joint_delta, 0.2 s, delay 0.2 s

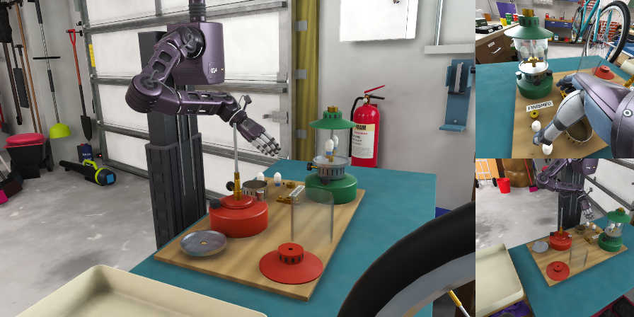R joints 19 66 -61 135 -4 -65 129, 401 -179 979, 35 47 -81, 80 -60 0, 81, tips 13 -15 100, 18 93 102, 3 95 103, -10 94 100, -24 92 83. Torso joints 802. Base. Camera 862 -1260 1281, -45 85 -28, 89 46 -4

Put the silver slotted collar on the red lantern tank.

R402411574509417342567500t500500500i500500500r500500500l500500500 B500500500
